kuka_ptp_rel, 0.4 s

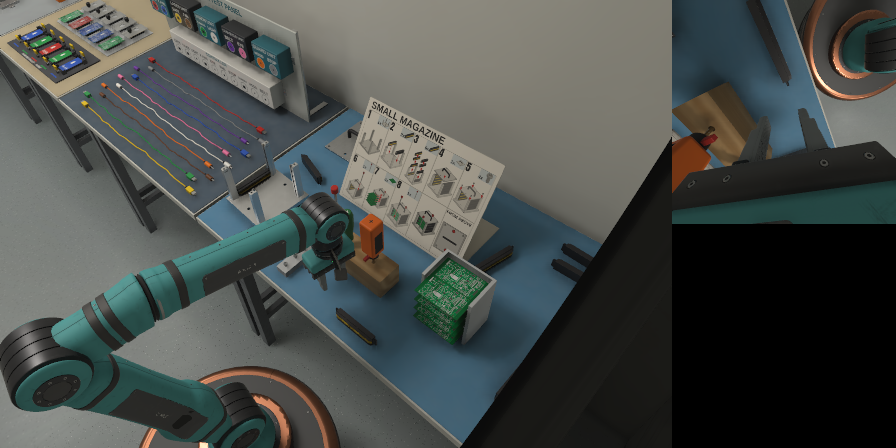R joints 15 -24 124 1 80 -87, 401 -90 105, 0 1 -100, -95 31 0, 39. Base. Camera -100 -608 1142, 47 45 -76, 62 -78 -8

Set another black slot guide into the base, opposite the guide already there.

PTP_REL {A1 9.92, A2 0.49, A3 1.81, A4 -0.05, A5 -2.17, A6 -17.77}
